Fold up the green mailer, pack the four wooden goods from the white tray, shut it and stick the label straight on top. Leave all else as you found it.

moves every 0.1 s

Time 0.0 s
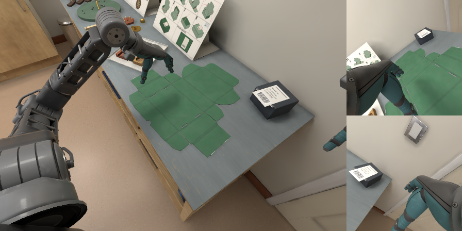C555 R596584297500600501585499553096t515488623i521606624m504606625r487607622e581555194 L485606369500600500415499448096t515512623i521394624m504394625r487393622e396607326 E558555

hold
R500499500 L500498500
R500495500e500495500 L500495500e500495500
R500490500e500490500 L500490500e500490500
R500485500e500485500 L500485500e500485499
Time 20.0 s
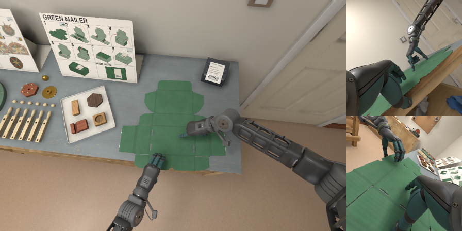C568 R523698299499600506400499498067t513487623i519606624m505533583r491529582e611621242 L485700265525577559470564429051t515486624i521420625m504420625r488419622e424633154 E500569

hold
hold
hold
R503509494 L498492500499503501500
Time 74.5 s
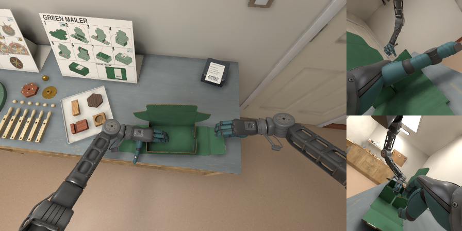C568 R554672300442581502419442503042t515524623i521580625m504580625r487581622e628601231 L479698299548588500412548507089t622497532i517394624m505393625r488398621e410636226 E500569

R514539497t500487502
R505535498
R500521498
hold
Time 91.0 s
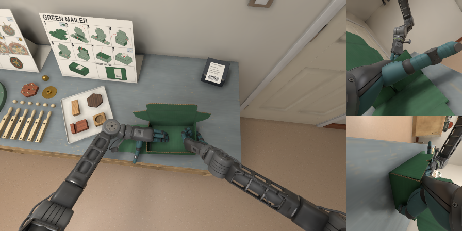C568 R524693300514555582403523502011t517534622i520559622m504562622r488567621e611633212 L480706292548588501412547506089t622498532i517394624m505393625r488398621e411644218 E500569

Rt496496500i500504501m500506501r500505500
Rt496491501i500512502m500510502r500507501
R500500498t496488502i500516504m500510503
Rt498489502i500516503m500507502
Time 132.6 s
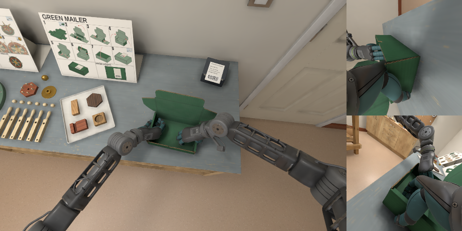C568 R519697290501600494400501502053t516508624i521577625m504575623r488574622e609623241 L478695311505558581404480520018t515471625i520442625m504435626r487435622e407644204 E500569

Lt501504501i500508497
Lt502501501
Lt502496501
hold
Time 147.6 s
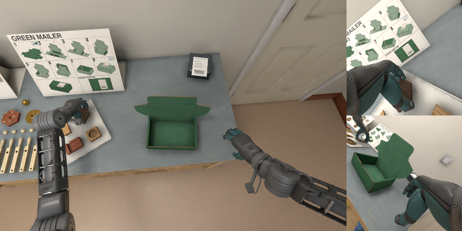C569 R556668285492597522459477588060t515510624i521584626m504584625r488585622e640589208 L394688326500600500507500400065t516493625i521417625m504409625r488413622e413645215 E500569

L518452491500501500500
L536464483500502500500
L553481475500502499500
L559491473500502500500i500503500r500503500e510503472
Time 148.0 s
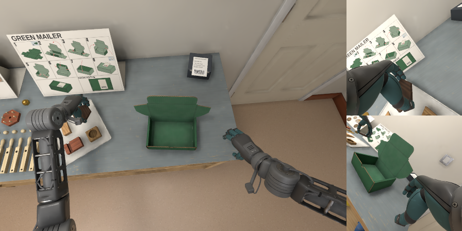C569 R556668285492597522459477588060t515510624i521584626m504584625r488585622e640589208 L407672320499600500505500400065t516493625i521417625m504409625r488414622e416646209 E500569

L561497472500503500500e509502471
L560499472499503500500e503499473
L561499471499503499500e505499476
L560498472500503499500e506499479
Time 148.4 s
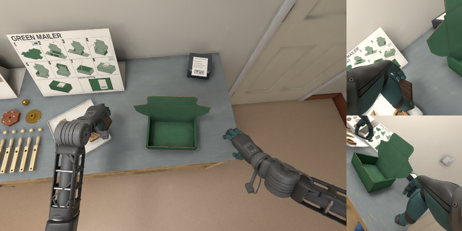C569 R556668285492597522459477588060t515510624i521584626m504584625r488585622e640589208 L432671308499600500502500400065t516493625i521417625m504409625r488416622e419646198 E500569

L561499472e504499483
L561499474500502499500e504499489
L559499478e503500498
L558500485500502500500e507503507
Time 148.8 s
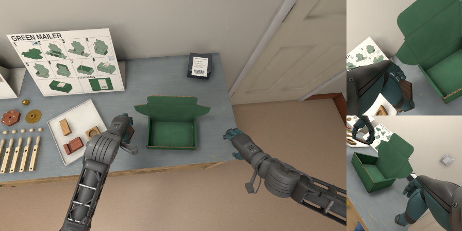C569 R556668285492597522459477588060t515510624i521584626m504584625r488585622e640589208 L457670297500600500499500400065t516493625i521417625m504409625r488416622e421646193 E500569

L556501493e508504517
L555502499499501499500e507504527
L553503502e509504532
L552504504e508503537
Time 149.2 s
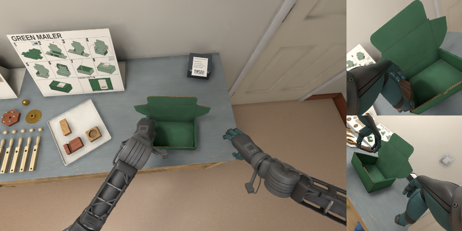C569 R556668285492597522459477588060t515510624i521584626m504584625r488585622e640589208 L480671296500600500498500400065t516493625i521417625m504409625r488416622e424648203 E500569

L553504504e507501543
L552503505e508498547
L551503505e515496544
L551503504e527497532
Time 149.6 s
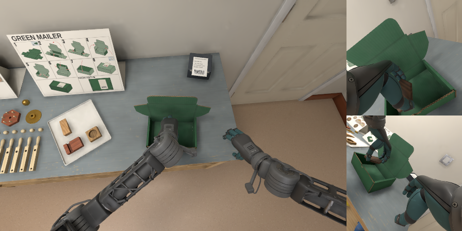C569 R556668285492597522459477588060t515510624i521584626m504584625r488585622e640589208 L502673297500600500498500400065t516493625i521417625m504409625r488416622e429647221 E500569

L537502502e525499516
L518500500
L502500500
hold
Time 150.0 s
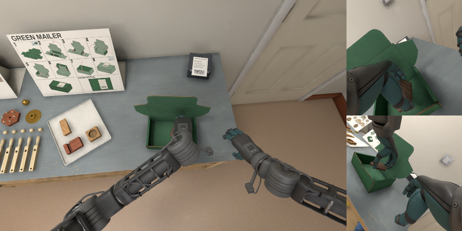C569 R556668285492597522459477588060t515510624i521584626m504584625r488585622e640589208 L511673298500600499498499400065t516493625i521417625m504409625r488416622e436647225 E500569

hold
L501508503
L502518507
L502527507t498487499m501509499r500502500
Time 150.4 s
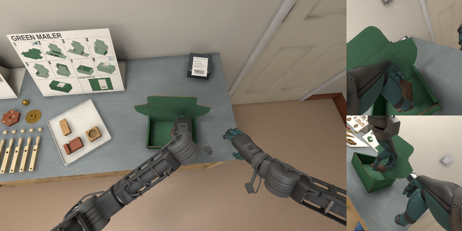C569 R556668285492597522459477588060t515510624i521584626m504584625r488585622e640589208 L512676299500600499497499400065t516493625i521417625m504409625r488416622e436647225 E500569

L501531504
L500534500
L500535499
L500530500
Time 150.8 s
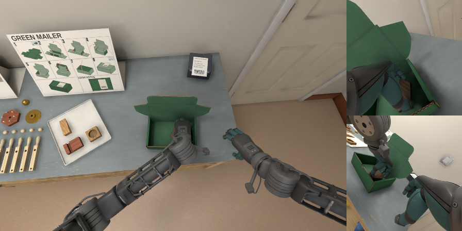C569 R556668285492597522459477588060t515510624i521584626m504584625r488585622e640589208 L512690300500600499498499400065t515493624i521417625m504409625r487416622e436647224 E500569

L500523500e498500500
L500513500
Li500505500m501509500
hold
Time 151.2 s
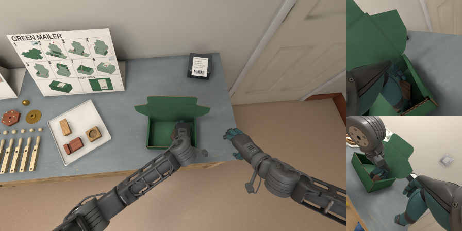C569 R556668285492597522459477588060t515510624i521584626m504584625r488585622e640589208 L512695300500600501498501400063t515493624i521420625m504411624r487416621e436647223 E500569

L499505499499500500500t500487500i500503500
hold
L500500500500500500500
Lt500491500i499498500m501505501
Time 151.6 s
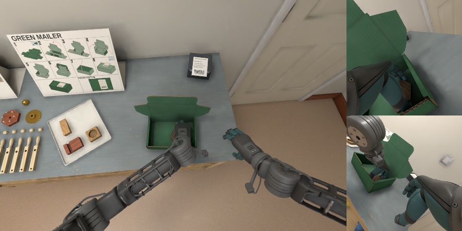C569 R556668285492597522459477588060t515510624i521584626m504584625r488585622e640589208 L512695300500600502498502400062t515493624i521421625m504412625r487416622e435647223 E500569

hold
hold
Lt500491500i500502500m500506500r500501500
L500500500500500500500t500489500i500504500m500507500r500502500
Lt501488500
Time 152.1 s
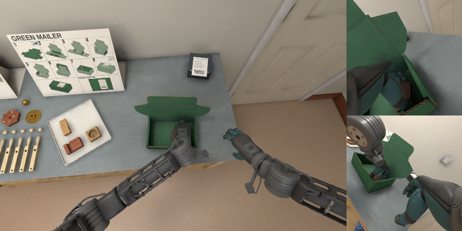C569 R556668285492597522459477588060t515510624i521584626m504584625r488585622e640589208 L513694301500600502498502400060t515491625i521421625m504412625r487418622e435647223 E500569

Lt501486499i500504500m500509499r500502500
hold
L500500500500500500500t500486499m501511499r500502500
hold
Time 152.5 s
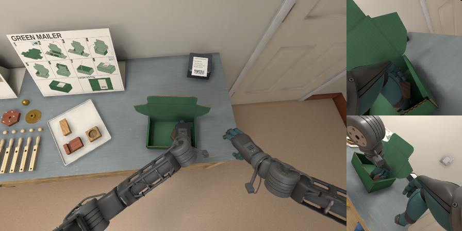C569 R556668285492597522459477588060t515510624i521584626m504584625r488585622e640589208 L513694300500600503498503400058t516490625i521422626m504411626r488421622e435647223 E500569

hold
Lr500502500
L500501500t500490499m500508499
L499504500498500500500t500497500i500501500m500502500r500500499
L499507499497500500500t500501500i500499500m500499500r500497500
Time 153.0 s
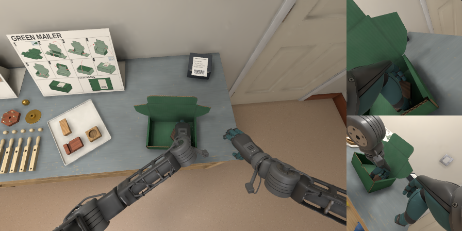C569 R556668285492597522459477588060t515510624i521584626m504584625r488585622e640589208 L513694301500600502498502400059t515491625i521422626m504411625r488422621e436647223 E500569

L498507499t500503500i500496500m500496500r500495500
L498507498t500505500i500493500m500493501r500492500
Lt500507500i500485500m500490501r500490500
Lt500505500i500488500m500492500r500488500
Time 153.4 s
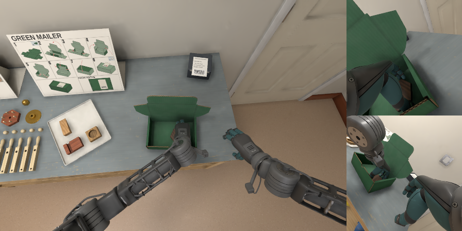C569 R556668285492597522459477588060t515510624i521584626m504584625r488585622e640589208 L512695300500600502498502400075t515497625i521411626m504403626r488418621e436647223 E500569

Lt500502500i500494500m500498500r500486501
Lm500505500r500485501
Lm500507500r500488500
L500496500m500506500r500497500
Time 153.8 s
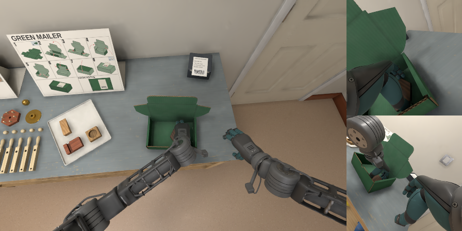C569 R556668285492597522459477588060t515510624i521584626m504584625r488585622e640589208 L512696300500600501498501400076t515498625i521408626m504406626r488402621e436647223 E500569

L500477499t500498500m500500499r500504500
L500458498t500492500i500504500m501500500
L497448498t500486500i500507500m500501500r500505500
L490452497t500498500i500501500e494499505
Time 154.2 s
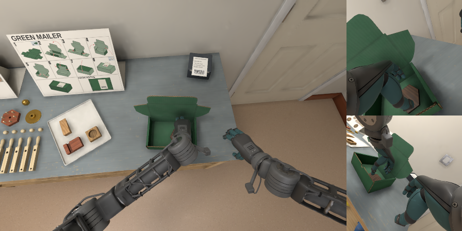C569 R556668285492597522459477588060t515510624i521584626m504584625r488585622e640589208 L511679299500600500498500400064t515489625i521413626m504407625r488407621e436647224 E500569

L468468495t500507500i500497500e471498503
L446485494e451496495
L434494493e442493485
L434496493e443489480
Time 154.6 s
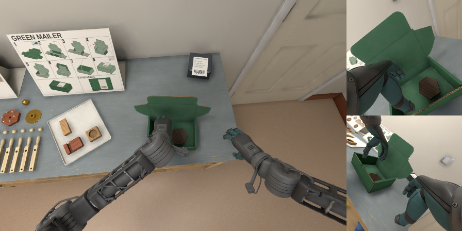C569 R556668285492597522459477588060t515510624i521584626m504584625r488585622e640588208 L490672297500600500498500400074t515498625i521409626m504408626r488408621e419645222 E500569

L435496493e444484477
L435497493499499500500e446480476
L435499494499496500500e450477476
L437501495500493500500e455475475
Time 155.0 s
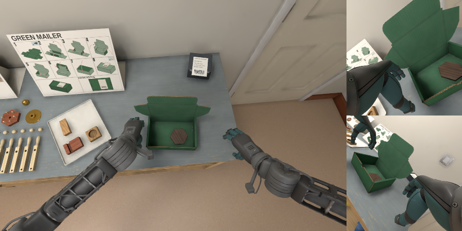C569 R556668285492597522459477588060t515510624i521584626m504584625r488585622e640588208 L463671294501600500501500400074t515498625i521409626m504408626r488408621e396637212 E500569

L438503496500490501500e461474475
L439505496500488501500e466473476
L439506496500487500500
L439506496500487500500
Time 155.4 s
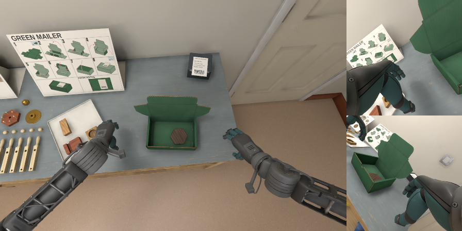C569 R556668285492597522459477588060t515510624i521584626m504584625r488585622e640588208 L437673293501600500518500402074t515498625i521409626m504408626r488408621e381626201 E500569

L439506496500486500500
L440506497500486501500
L440506496500487501500
L439506497500487501500e484473484
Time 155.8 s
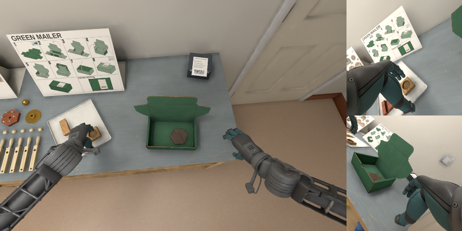C569 R556668285492597522459477588060t515510624i521584626m504584625r488585622e640588208 L412676291500600500537500407074t515498625i521409626m504408626r488408621e372614193 E500569

L439506496500486500500e487475485
L441507497500487500500
L448513497500489500500
L459520497500491501500
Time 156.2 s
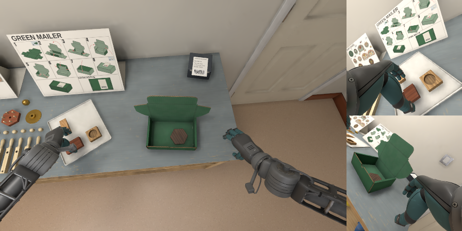C569 R556668285492597522459477588060t515510624i521584626m504584625r488585622e640589208 L389680290501600500552499415074t515498625i521409626m504408626r488408621e369607187 E500569

L477528498500494501500
L492530499
L500520500e505509503
L501507500
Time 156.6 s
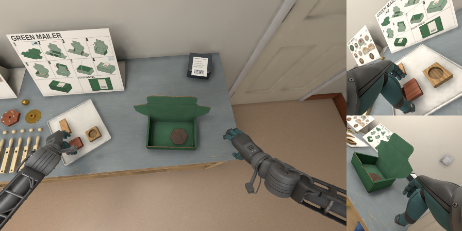C569 R556668285492597522459477588060t515510624i521584626m504584625r488585622e640589208 L385690289500600500555500417074t515498625i521409626m504408626r488408621e371611187 E500569

hold
hold
hold
L500502500m500501500r500502500
L501508500t500490500i500510500m500512500r500513500
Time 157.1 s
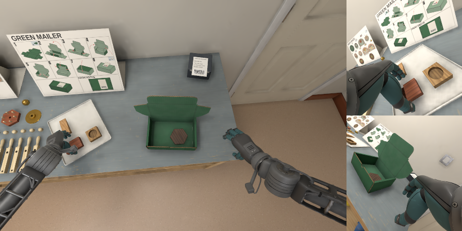C569 R556668285492597522459477588060t515510624i521584626m504584625r488585622e640589208 L385690289500600500555500417074t515498625i521409626m504408626r488408621e371611187 E500569

L502515500
L503515501t500490500i500510500m500512500r500512500
L502511501t500491500i500511500m500507500r500505500
L501505500t500491500i500505500m500506500r500505500
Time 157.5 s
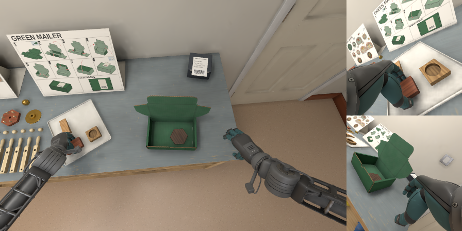C569 R556668285492597522459477588060t515510624i521584626m504584625r488585622e640589208 L386695290500600500555500417050t515487625i521421626m504422626r488422621e374614187 E500569

Lt500492500i500506500m500505500r500505500
Lt500499499i500503499m500502499r500506500
Lt500494499i500506499m500503499r500501500
Lt500487497i500508498m500504498r500501500
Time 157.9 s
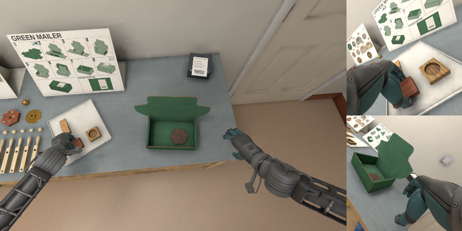C569 R556668285492597522459477588060t515510624i521584626m504584625r488585622e640589208 L386696289500600500555500417047t515487625i521425625m504425625r488427622e374615187 E500569

Lt500485498m500503499
Lt501484498i500509499m500505499
L500498500
L500486500r500502500
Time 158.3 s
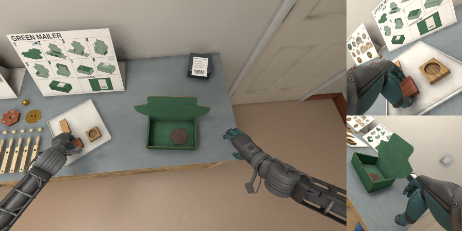C569 R556668285492597522459477588060t515510624i521584626m504584625r488585622e640589208 L386695289500600500555500417045t515485624i521425626m504425625r488426622e374615187 E500569

L500471500t500485498
L502456500e485477498
L509450501500502500500e484475500
L527456502500506500500e489483505
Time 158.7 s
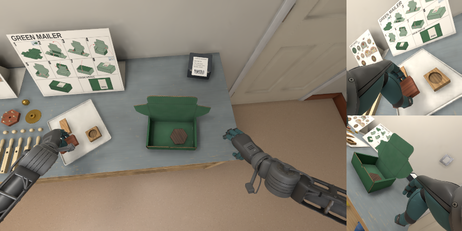C569 R556668285492597522459477588060t515510624i521584626m504584625r488585622e640588208 L387679290500600500554500416045t515485624i521425626m504425625r488426622e369607186 E500569

L546469503500510500500e494495512
L560484504500513500500
L565494505500515500500
L567498505500516499500
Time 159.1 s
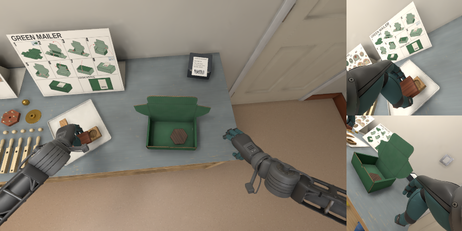C569 R556668285492597522459477588060t515510624i521584626m504584625r488585622e640589208 L409671291499600500539500408045t515485624i521425626m504425625r488426622e369609193 E500569

L567499505500516499500
L567499505500515500500
L567499505500515500500
L567499505500515499500
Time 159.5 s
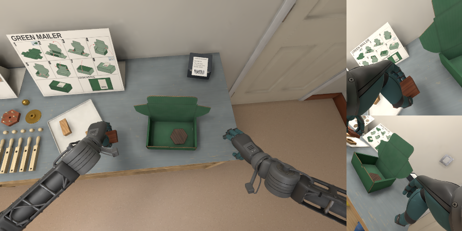C569 R556668285492597522459477588060t515510624i521584626m504584625r488585622e640589208 L438670293500600500518500402045t515485624i521425626m504425625r488426622e379624202 E500569

L565499505499515499500e533530528
L563500506500512500500e536528528
L560501507500509500500e539526526
L557503507500505500500e543524523
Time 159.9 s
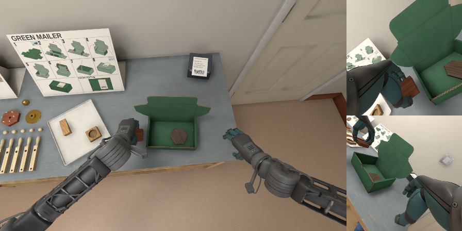C569 R556668285492597522459477588060t515510624i521584626m504584625r488585622e640589208 L464670296500600500500500400045t515485624i521425626m504425625r488426622e394636213 E500569

L554505508500503499500e544520522
L552506508e544517520
L548505508e542513518
L531503505e527507512
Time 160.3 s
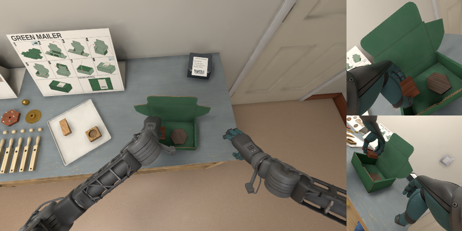C569 R556668285492597522459477588060t515510624i521584626m504584625r488585622e640589208 L486672299500600500498500400045t515485624i521425626m504425625r488426622e412643222 E500569

hold
hold
hold
L500510504
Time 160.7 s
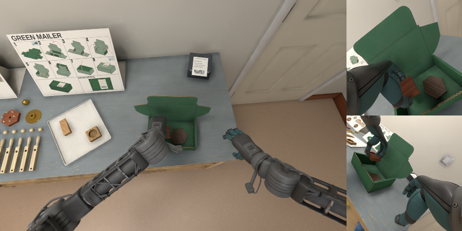C569 R556668285492597522459477588060t515510624i521584626m504584625r488585622e640589208 L489673299500600500498500400045t515485624i521425626m504425625r488426622e414644223 E500569

L499521506
L498530505
L499533502
L500535500
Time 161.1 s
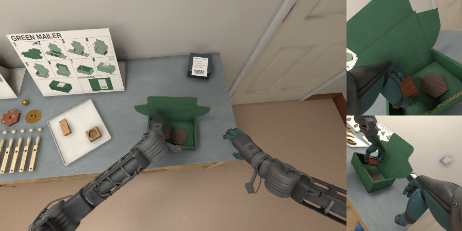C569 R556668285492597522459477588060t515510624i521584626m504584625r488585622e640589208 L488684301500600500498500400045t515485624i521425626m504425625r488426622e414644222 E500569

L500533500
L500527500
L500520500
L500511500
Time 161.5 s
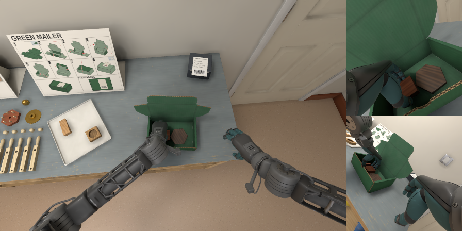C569 R556668285492597522459477588060t515510624i521584626m504584625r488585622e640589208 L488695301500600500498500400045t515485624i521425626m504425625r488426622e415645220 E500569

hold
Lt500485498m501505499r500502499
hold
L500500500
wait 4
L500500500
hold
hold
Lt500486498
Lt500493500i500504500m500502500r500501500
L500501500t500501500i500499500m500499500r500499500
Lt500502500i500498500m500498500r500497500
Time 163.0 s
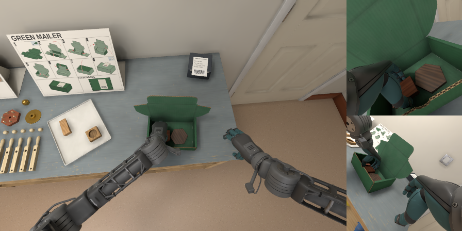C569 R556668285492597522459477588060t515510624i521584626m504584625r488585622e640588208 L488696301500600500498500400048t515487625i521424626m504424625r488426621e415645220 E500569

Lt500504500i500495500m500495500r500495500
Lt500510500i500487500m500488500r500486500
Lt500516500i500482500m500483500r500483501
Lt500511500i500483499r500485500
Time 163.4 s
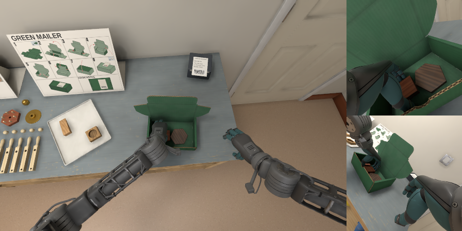C569 R556668285492597522459477588060t515510624i521584626m504584625r488585622e640588208 L488696301500600500498500400074t515499625i521409626m504410626r488411622e415645219 E500569

Li500493499
hold
Lt500499500i500502500
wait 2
L500487499
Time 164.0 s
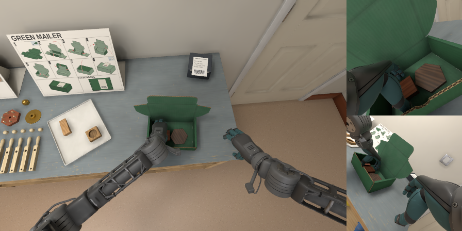C569 R556668285492597522459477588060t515510624i521584626m504584625r488585622e640588208 L488696301500600500498500400080t515501625i521406625m504406625r488406622e415645219 E500569

L500467498
L498452498
L496448497
L481458494
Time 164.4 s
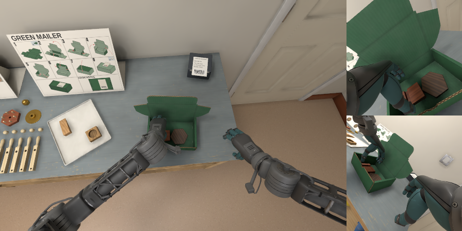C569 R556668285492597522459477588060t515510624i521584626m504584625r488585622e640588208 L488679300501600500498500400080t515501625i521406625m504406625r488406622e414644220 E500569

L459474489e464488490
L441489488499502501500e445479482
L436495490500506501500
L438500496500513500500
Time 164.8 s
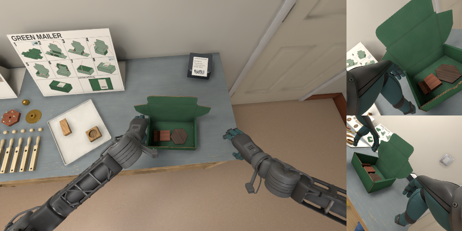C569 R556668285492597522459477588060t515510624i521584626m504584625r488585622e640588208 L467672296500600500494500400080t515501625i521406625m504406625r488406622e395636214 E500569

L440503500500520500500
L441505505500524500500
L442507506499526500500
L444507507499526500500
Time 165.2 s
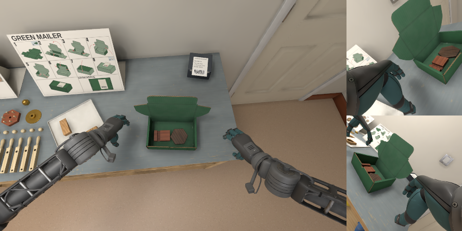C569 R556668285492597522459477588060t515510624i521584626m504584625r488585622e640589208 L443674297500600500462500407080t515501625i521406625m504406625r488406622e370613211 E500569

L446506507500525500500
L450506507500524500500
L454506506500521500500
L458505506500519500500
